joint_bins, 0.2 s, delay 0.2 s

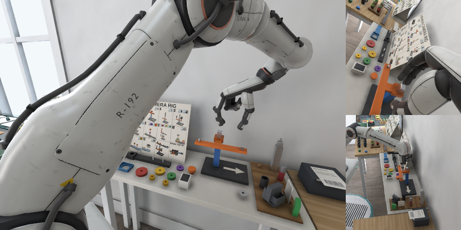R joints 14 37 65 0 113 -150, 664 -15 260, 1 4 -100, -11 99 4, 50, tips 21 31 177, 33 102 178, 9 102 178, -14 58 91, -31 57 81. Torso joints 472. Camera 74 -211 481, 72 62 -31, 65 -76 1

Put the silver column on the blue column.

136 128 130 145 111 149 94 128 128 128 128 128 128 128 128 128 128 128 128 128 128 129 128
